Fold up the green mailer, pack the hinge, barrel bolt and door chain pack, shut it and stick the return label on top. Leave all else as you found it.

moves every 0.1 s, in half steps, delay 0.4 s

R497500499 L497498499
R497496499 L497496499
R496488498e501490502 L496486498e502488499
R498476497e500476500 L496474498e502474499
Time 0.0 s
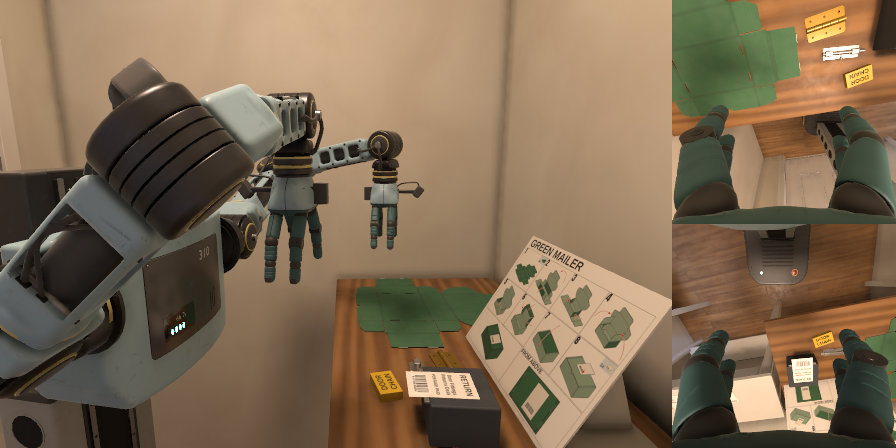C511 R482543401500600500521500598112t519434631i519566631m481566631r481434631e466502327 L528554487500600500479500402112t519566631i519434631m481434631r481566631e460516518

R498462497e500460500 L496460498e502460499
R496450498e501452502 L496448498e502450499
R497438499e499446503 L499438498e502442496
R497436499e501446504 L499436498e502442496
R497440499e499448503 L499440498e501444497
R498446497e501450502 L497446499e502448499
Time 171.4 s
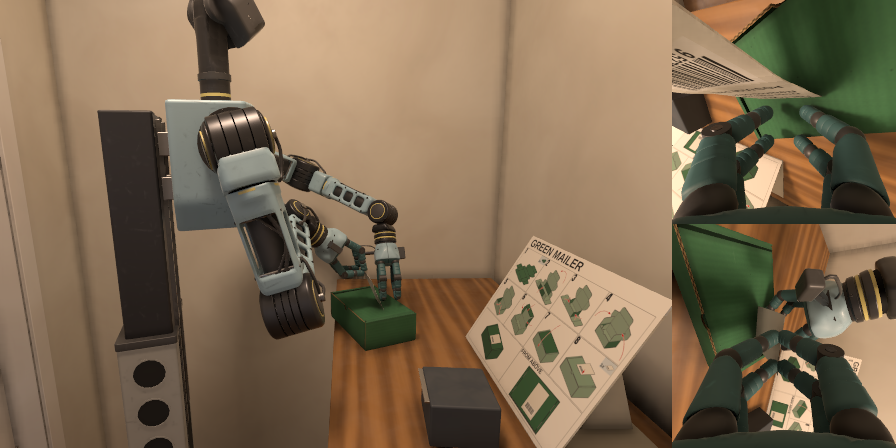C511 R513573493573561530557421523000t518489631i519501630m481499629r481486630e480563405 L534595498504590457504543590027t519524633i519481631m481481631r481519631e473520564

R501492502 L508482509500500500500t500509501
R503488501t500505498 L515478526497500507500t500508501
R504488502499498498500t500505498 L520482542494500516500t500501500
R507490503501494497500t500506498i500493497 L524488554490500525500t500490498
R513494506501490494500 L525492560491500530500t500488498
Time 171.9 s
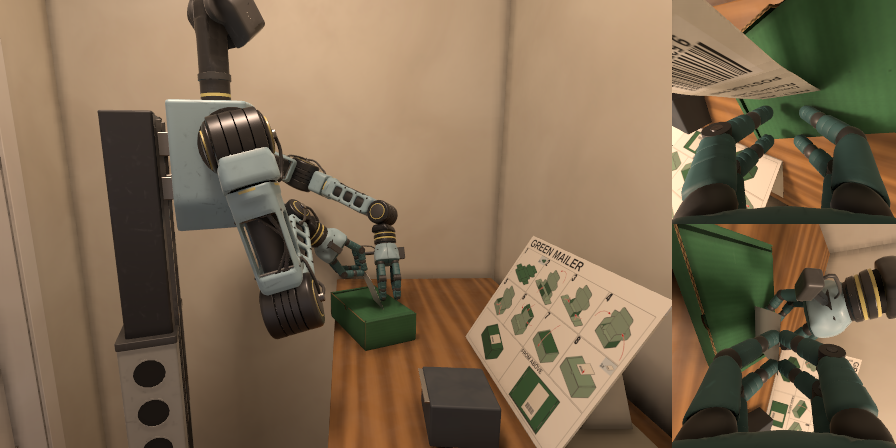C511 R513573493573561530557421523000t518489631i519501630m481499629r481487630e480563405 L534595499504590457504543590029t519526633i519481631m481481631r481519631e473520564

R521496506504488492500 L526494562489502531500t500490498
R524498508504486492500 L525496560491502530500
R524500508504486492500 L519496543493500522500
R524500508504484492500i500493497
R518500505503488493500 L500498507
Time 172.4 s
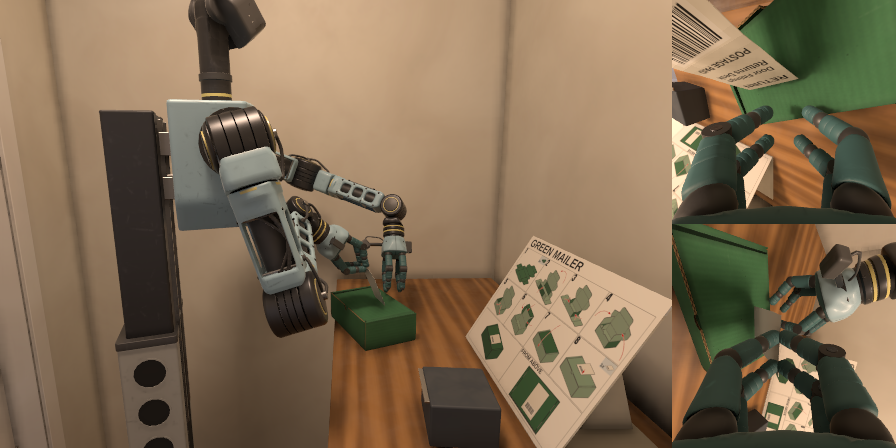C511 R515571495573560533555420525000t518490631i519501630m481499629r481487630e482563404 L539592509491587452497548588025t518522632i519481631m481481631r481519631e476520560

hold
hold
hold
hold
hold
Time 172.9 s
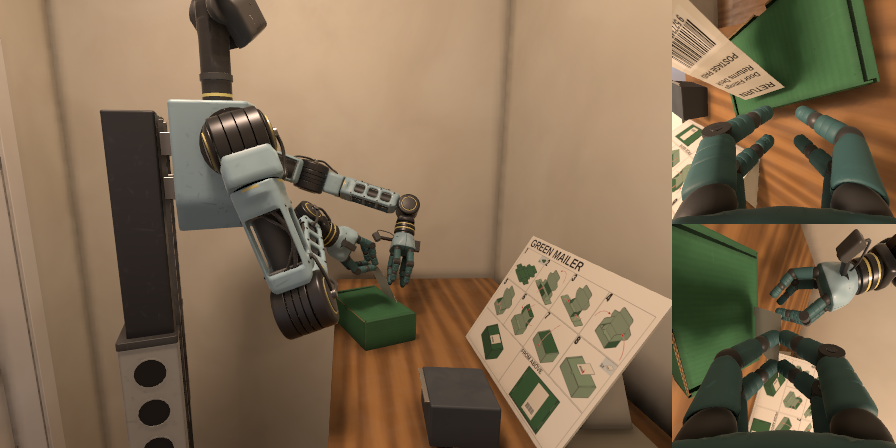C511 R521571496572555542548417528000t518490631i519501630m481499629r481487630e485561400 L542591516480584449492551586022t518520631i519481631m481481631r481519631e480521554

hold
R496500498
hold
hold
hold
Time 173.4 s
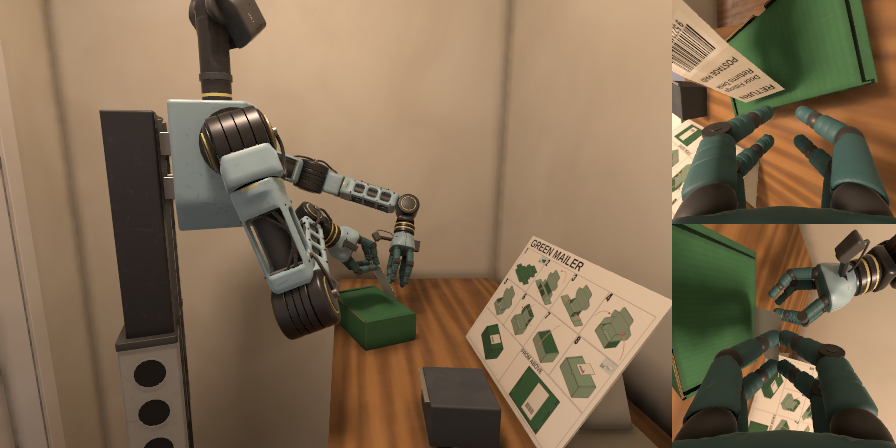C511 R521571497572555542547416528000t518490631i519501630m481499629r481487630e485561400 L542591516480584449492550586022t518520631i519481631m481481631r481519631e480521554

R504508502
R509516503
R508518502
R501514497
R486516493
R476518489502502499500
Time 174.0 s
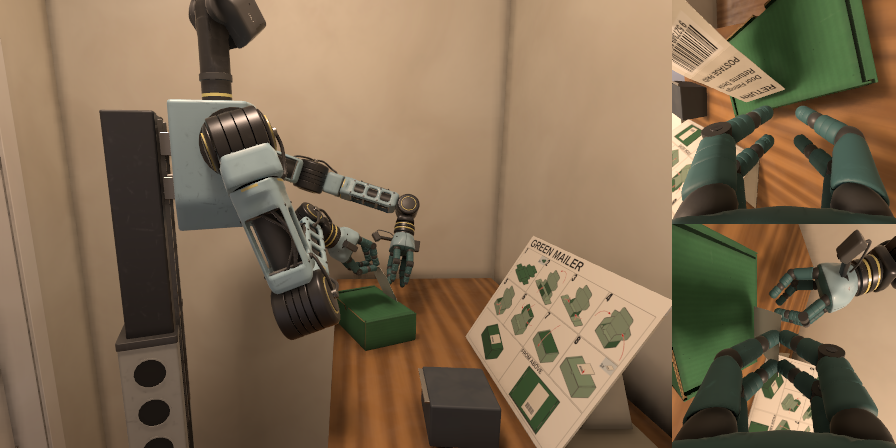C511 R521572497572555542547416528000t518490631i519501630m481499629r481487630e485561400 L542591516480584449492550586022t518520631i519481631m481481631r481519631e480521554

R468524488502504499500
R467526486500506500500e486504493
R468530488500506500500
R471532488500506500500
R473534489500506500500
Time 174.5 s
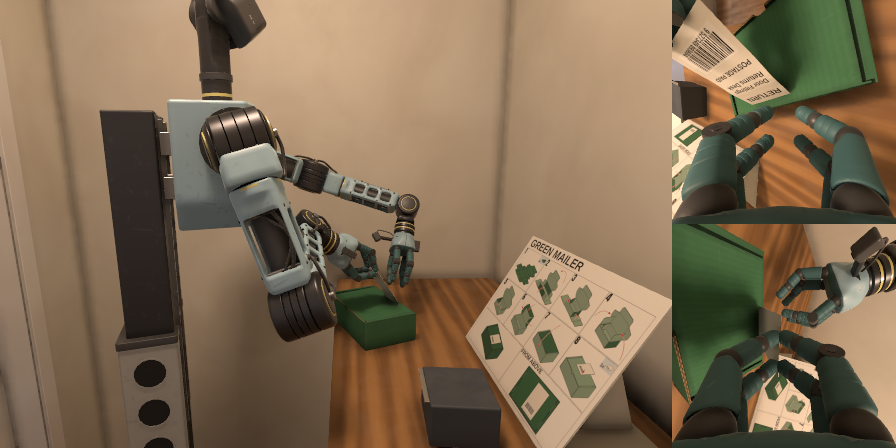C511 R519576496573554542547416527000t518490631i519501630m481499629r481487630e483562398 L542591516480584449492550586022t518520631i519481631m481481631r481519631e480521554

R476534489500506500500
R480530492
R482526495
R489516495500502500500
R493508497
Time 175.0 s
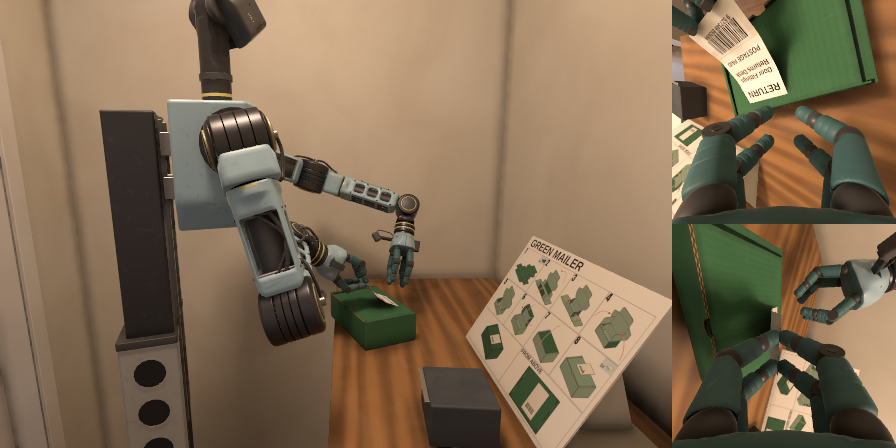C511 R514582494574555538548416525000t518490631i519501630m481499629r481487630e480562397 L542591516480584449492550586022t518520631i519481631m481481631r481519631e480521554

hold
hold
hold
R499508498
R499516498
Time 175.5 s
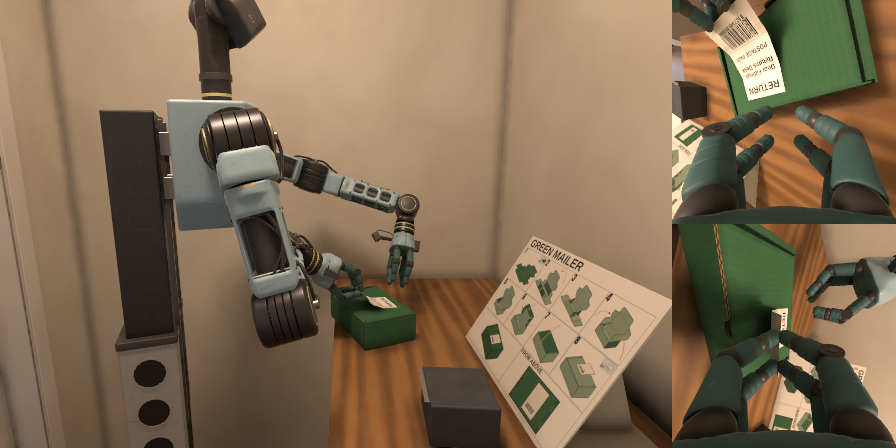C511 R511587493575554537549416524000t518490631i519501630m481499629r481487630e477563397 L542591516480584449492550586022t518520631i519481631m481481631r481519631e480521554

R498524497501500497500
R496522498502498496500
R495516496502494496500
R495510496502492496500
R496504498502492496500
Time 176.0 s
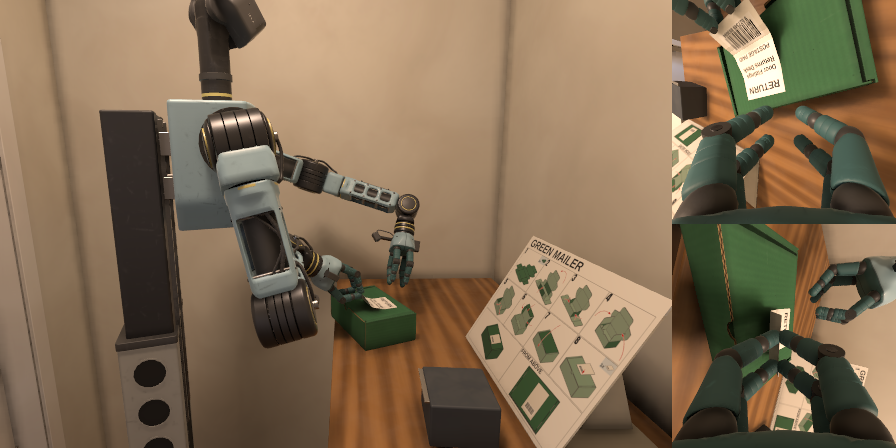C511 R511589493575554537549416524000t518490631i519501630m481499629r481487630e477563396 L542591516480584449492550586022t518520631i519481631m481481631r481519631e480521554

R499500498501492497500
hold
hold
hold
R501486497498500501500
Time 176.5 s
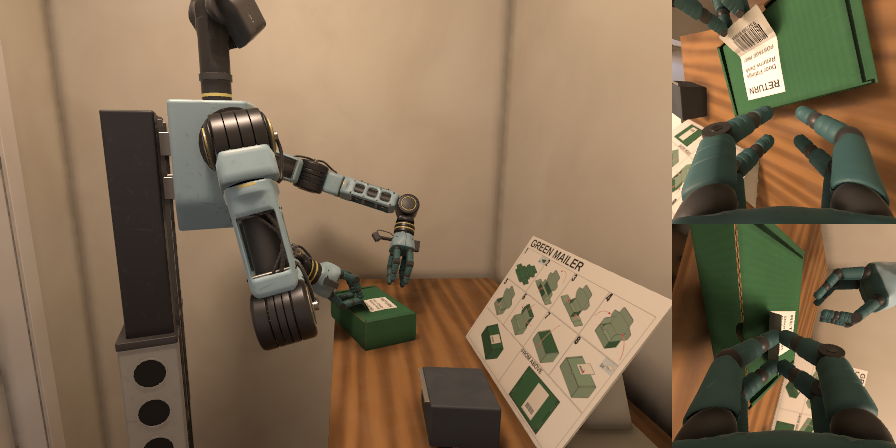C511 R510591493575551541545414525000t518490631i519501630m481499629r481487630e477562394 L542591516480584449492550586022t518520631i519481631m481481631r481519631e480521554

R503474498499500503500t500503499i500496499m500500501r500501500
R510458501498500504500i500497499m500501500
R517452503499500506500
R523446506
R527446508
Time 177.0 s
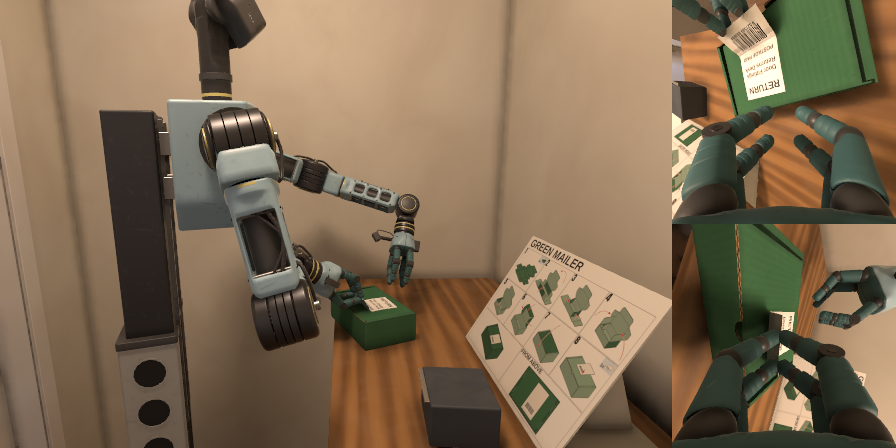C511 R511589492574552542545415526000t518490631i519502630m481499629r481487630e478562393 L541591516480584449492550586022t518520631i519481631m481481631r481519631e480521554

R529448512500498500500t500503499m500499500
R530452513r500501499e529494519
R530456513
R529460512r500502499
R523472509
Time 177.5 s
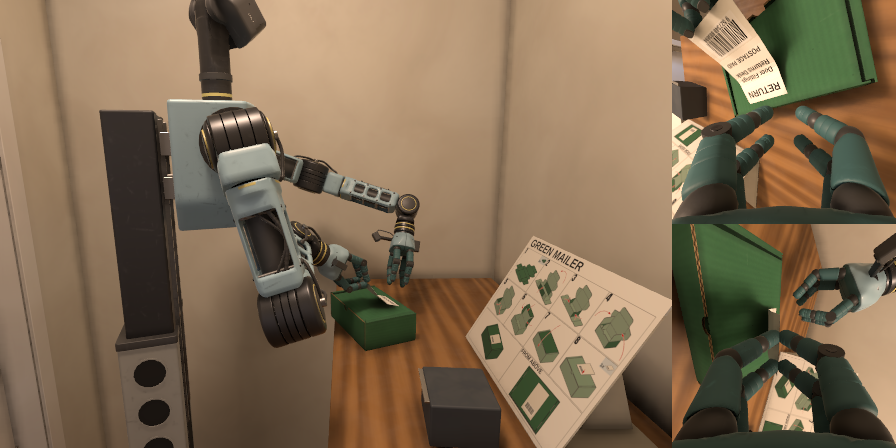C511 R516579494573555542547416527000t518489631i519502630m481500629r481487630e481562396 L542591516480584449492550586022t518520631i519481631m481481631r481519631e480521554

R519484507
Rt500505498i500494497m500496498r500505499
Ri500493497
hold
Rr500504498
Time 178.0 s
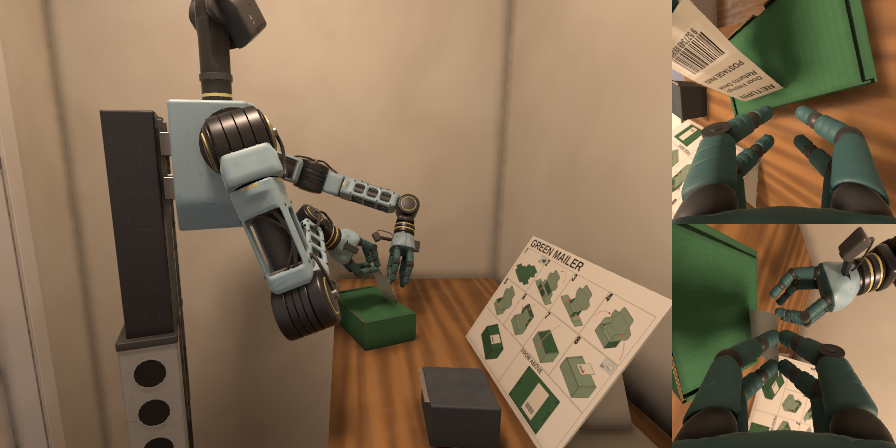C511 R522571497572554542547416527000t518489631i519502630m481500629r481487630e485561400 L542591516480584449492550586022t518520631i519481631m481481631r481519631e480521554

Rt500506498
Ri500493497
R499500503
R500500507
R499502510
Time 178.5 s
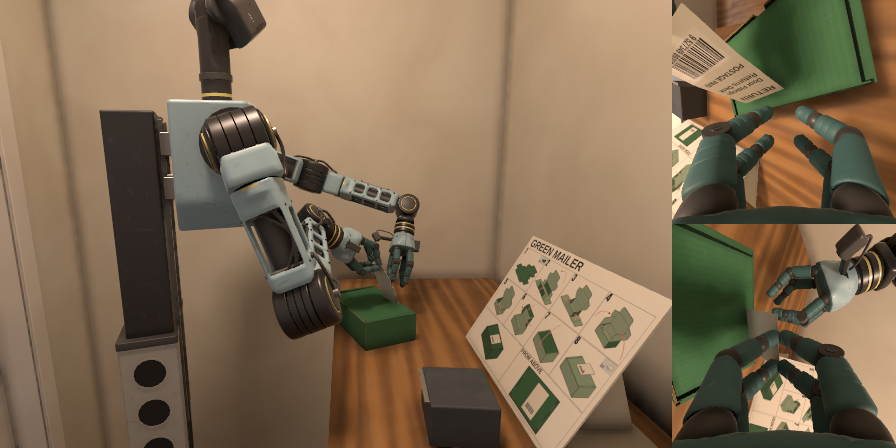C511 R523571497572554542547416527000t518489631i519501630m481498629r481487630e486561400 L542591516480584449492550586022t518520631i519481631m481481631r481519631e480521554

R500506507m500497499
R499510503
hold
hold
hold
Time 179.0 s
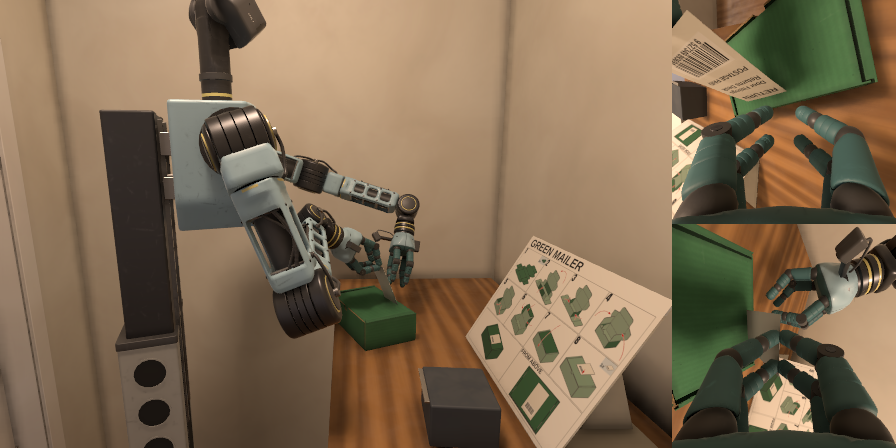C511 R523572498573554542547416527000t518490631i519501630m481498628r481487630e486561401 L542591516480584449492550586022t518520631i519481631m481481631r481519631e480521554

Rt500505498i500495497m500501500r500502499
Rt500503499i500496499m500503501r500499500
Ri500496498
R499498498i500496498m500503500
Ri500496498m500502500r500499500
